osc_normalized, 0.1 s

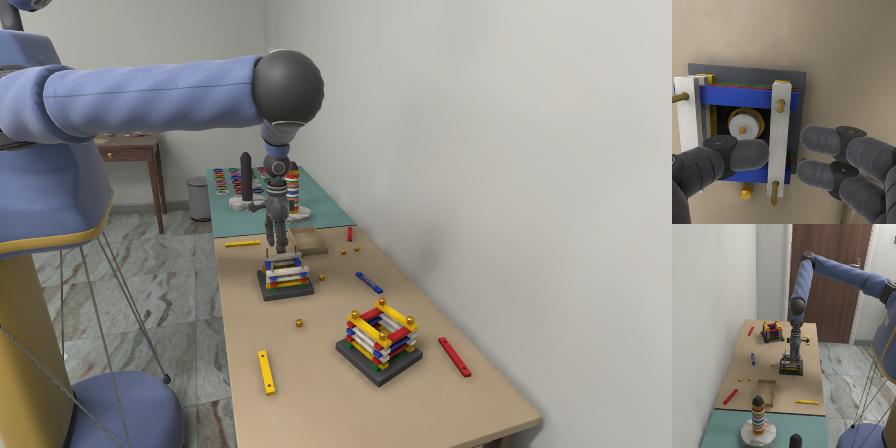R 624 -154 107, 0 0 -100, 6 100 0, 23, tips 0 -23 158, 15 22 160, -15 22 160. Base. Camera 355 -1170 644, 38 84 -40, 92 -39 5

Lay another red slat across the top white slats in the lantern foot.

[0.114, 0.073, 0.024, 0.002, -0.002, 0.095, 0.70, 0.000, 0.000, 0.000, 0.000, 0.000, 0.000, 0.000, 0.000, 0.000, 0.000, 0.000, 0.000]
